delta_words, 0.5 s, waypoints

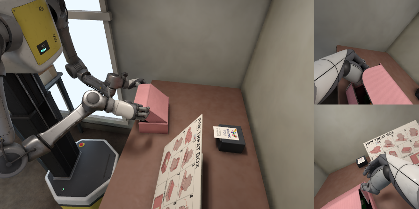R -72 560 631, 55 55 63, 75 -1 -66, 24, tips 15 31 134, 25 71 136, 7 71 135, -12 71 132. L -51 655 886, 78 50 -38, -37 -11 -92, 0, tips 17 -41 135, 24 -58 135, 7 -57 136, -11 -51 131. Base. Camera 1551, -1 65 76, 100 1 0

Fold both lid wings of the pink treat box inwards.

R right 31 up 93 away 35 tipnear 12 ccw 19 tipright 2 open 1t500499500i500500500m500500500r500500500 L right 0 tipaway 0t501490497i499504499m499507496r500500500 B500500500
